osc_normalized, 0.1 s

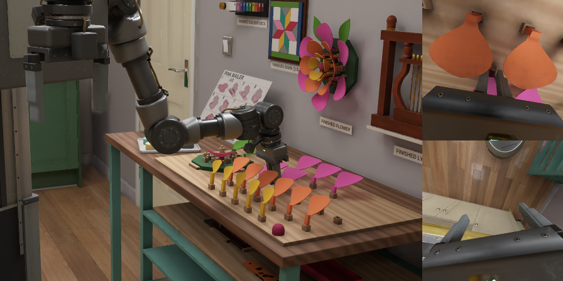R 505 -278 1261, 0 0 -100, 0 100 0, 110. L 330 664 888, 10 15 -98, -88 48 -1, 17. Base. Camera 1203 -893 1432, -57 79 -23, 81 59 2

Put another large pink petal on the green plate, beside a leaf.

[0.000, 0.000, 0.000, 0.000, 0.000, 0.000, -1.00, 0.000, -0.002, -0.004, 0.000, 0.000, 0.000, 0.75, 0.000, 0.000, 0.000]
